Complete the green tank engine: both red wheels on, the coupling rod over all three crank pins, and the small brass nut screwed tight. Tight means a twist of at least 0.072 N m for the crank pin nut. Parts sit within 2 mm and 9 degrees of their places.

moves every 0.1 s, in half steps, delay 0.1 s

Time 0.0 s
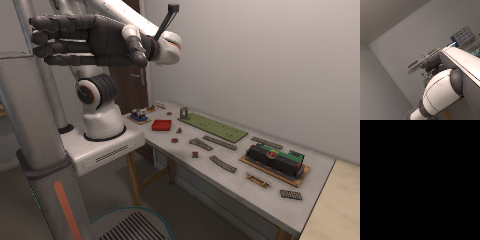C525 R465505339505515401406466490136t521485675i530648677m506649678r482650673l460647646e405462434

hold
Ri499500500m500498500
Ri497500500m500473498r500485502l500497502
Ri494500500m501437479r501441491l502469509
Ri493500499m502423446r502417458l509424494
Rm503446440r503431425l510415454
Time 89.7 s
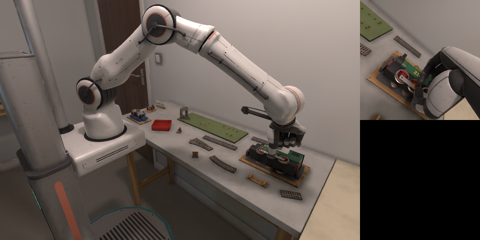C525 R592612411501600502564498576000t526550654i526581656m509563599r486559589l469557580e489496407

Rt496496500i503504500
Rt490500500i508500500
Rt488505500i512496500
Rt489507500i510494500
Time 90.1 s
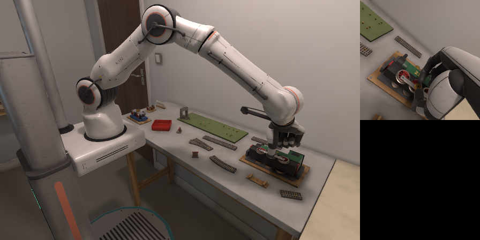C525 R592612411501600502564498576003t516548654i534583656m509563599r486559589l469557580e489495407

Rt496507500i504493500
Rt503509499i497491498
Rt508510497i493490496
Rt509507498i494491496
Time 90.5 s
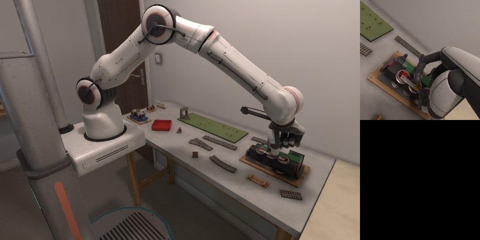C525 R592612411501600502564498576000t513557654i538576657m509563599r486559589l469557580e489495407

R498500499
Rt509506497i495492495
Rt509506496i494492494
Rt510507495i494492493
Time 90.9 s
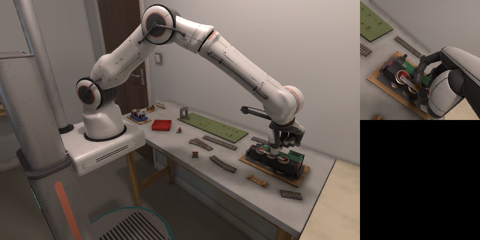C525 R592611411501600502564498576000t515555655i536577658m509563599r486559589l469557580e489495407

Rt510508495i494492494
Rt510509494
Rt510509495i496491495
Rt509510494
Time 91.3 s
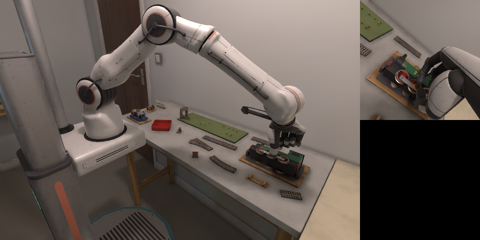C525 R593611411501600502564498576000t521552656i528579657m509563599r486559589l469557580e489496407

Rt505499499i498501500
Rt503497499i499503500
Rt502495499i499505500
Rt499496500i502505500
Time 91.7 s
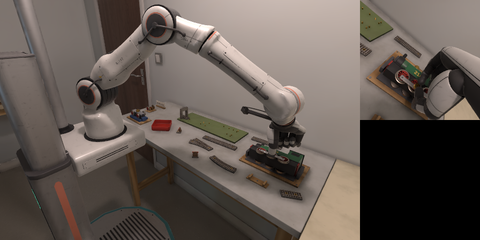C525 R592612411501600502564498576001t525550655i526581656m509563599r486559589l469557580e489496407

Rt493499500i507502500
Rt488503500i511497500
Rt488506500i511494500
Rt493506500i506494500
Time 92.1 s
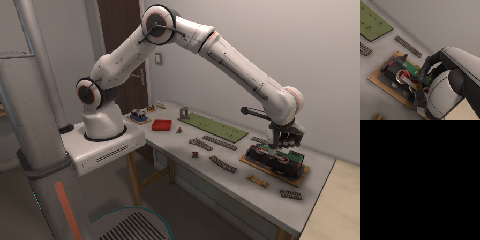C525 R592612411501600502564498576001t514550655i537581657m509563599r486559589l469557580e489496407

Rt501508499i500493498
Rt506510497i494490496
Rt508510497i493489496
Rt508506498i494492496
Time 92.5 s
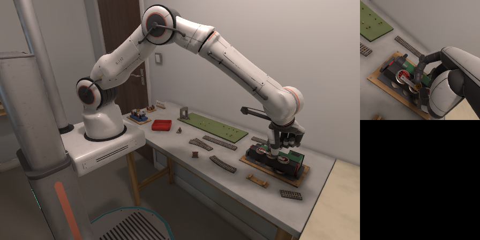C525 R592612411501600502564498576000t513556654i537576657m509563599r486559589l469557580e489495407

Rt509506497
Rt510506496i495492494
Rt511506496i495492494
Rt511507495i495492494
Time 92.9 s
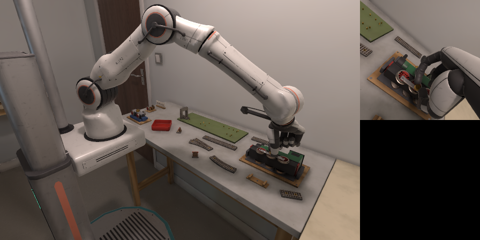C525 R593612411501600502564498577000t515554655i534578657m509563599r486559589l469557580e489496407

Rt512507495i495492494
Ri496492495
Rt512508495i497492495
hold
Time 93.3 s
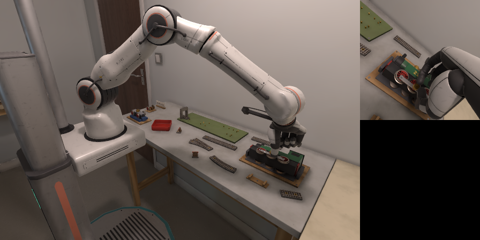C525 R593612410501600501564498576000t518554655i528578656m509563599r486559589l469557580e489496407

Rt507496500i498503501
Rt507492500i499506500
Rt506493500i500506500
Rt497496500i504503500
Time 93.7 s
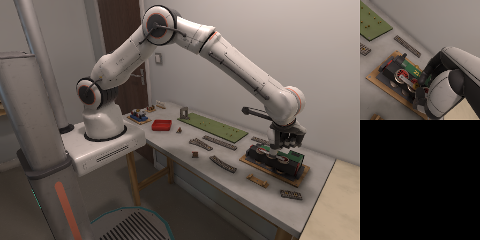C525 R592612411501600502564498576004t526547654i526583656m509563599r486559589l469557580e489495407

Rt490501500i509499500
Rt487505500i512495500
Rt490507500i508494500
Rt497508499i502493499
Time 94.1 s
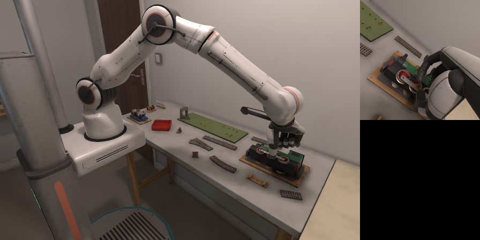C525 R592612411501600502564498576000t512551655i539580656m509563599r486559589l469557580e489496407

Rt505509498i496491497
Rt508510497i493490496
Rt508506498
Rt509506498
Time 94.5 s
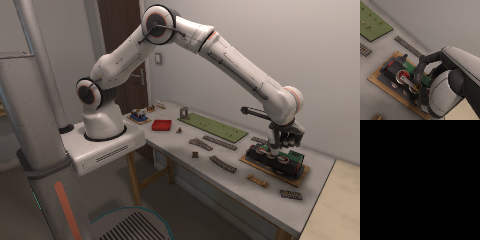C525 R592612411501600502564498576000t513556655i536577657m509563599r486559589l469557580e489495407

Ri495492495
Rt510506496
Rt511506495i495492494
Rt511507495i495492494
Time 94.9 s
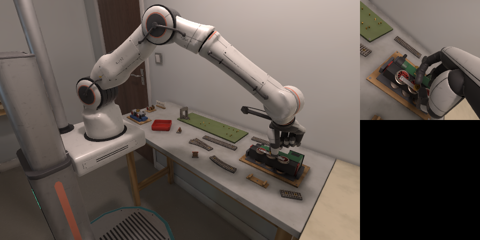C525 R593611411501600502564498576000t515555655i533578657m509563599r486559589l469557580e489496407

Rt512507495
Ri497492495
Rt511508495i499492496
Rt508496500i499502500
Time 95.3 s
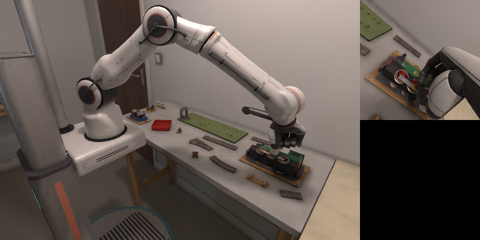C525 R593612410501600501564498576000t518555654i526578656m509563599r486559589l469557580e489496407

Rt507493500i499505500
Rt506492500i499507500
Rt499495500i503504500
Rt492499500i508501500
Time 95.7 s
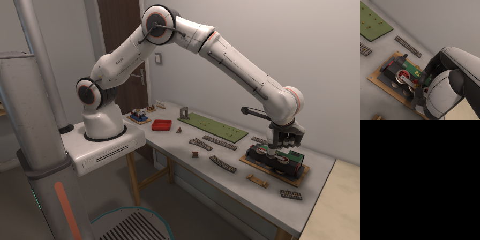C525 R592612411501600502564498576006t525547654i526584656m509563599r486559589l469557580e489495407

Rt488504500i512496500
Rt488507500i510494500
Rt494507500i504494500
Rt502508499i498492498
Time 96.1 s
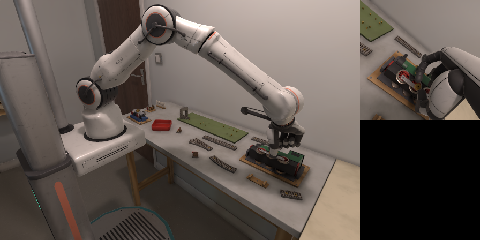C525 R592612411501600502564498576000t511552654i539579656m509563599r486559589l469557580e489496407

Rt508510497i494490496
Rt509510497i494490496
Rt508506498i494492496
Rt509506497
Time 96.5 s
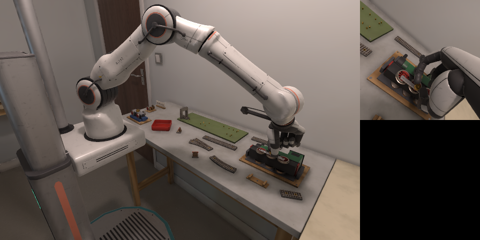C525 R592612411501600502564498576000t514556655i537576657m509563599r486559589l469557580e489495407

Rt510506497
Rt511506496i495492494
Rt511507495i494492494
Rt511507495
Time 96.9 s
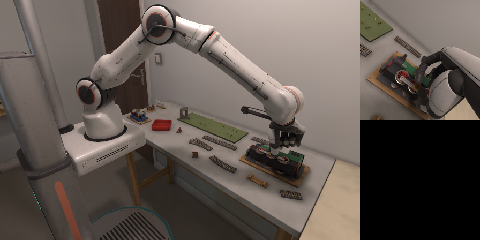C525 R593611411501600502564498577000t516554655i533578657m509563599r486559589l469557580e489496407

Rt512508495i496492495
hold
Rt511508495
R489500503500500500500t507494500i499504500
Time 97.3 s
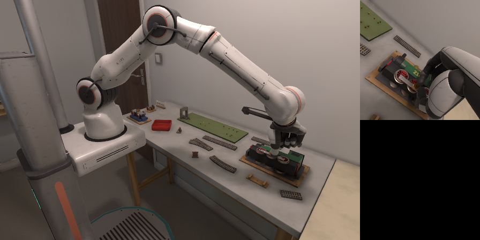C525 R593612410501600501564498576000t519554654i527578656m509563599r486559589l469557580e489496407

Rt507492500i499507500
Rt504493500i500506500
Rt495497500i505503501
Rt489502500i510498500
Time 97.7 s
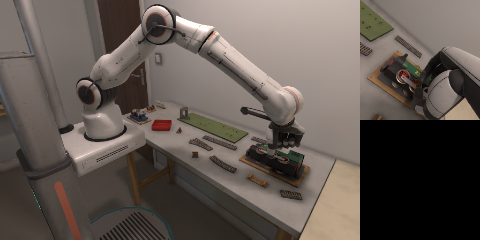C525 R592612411501600501564498576006t523547654i527585656m509563599r486559589l469557580e489495407

Rt488506500i512494500
Rt491507500i507494500
Rt499508499i501493499
Rt506509498i495491497
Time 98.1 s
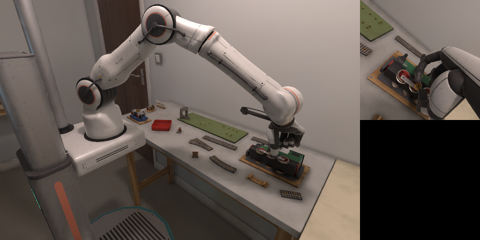C525 R592612411501600501564498576000t511554654i538578656m509563599r486559589l469557580e489495407

Rt509510497i494489496
Rt508506498i494492496
hold
Rt509506497
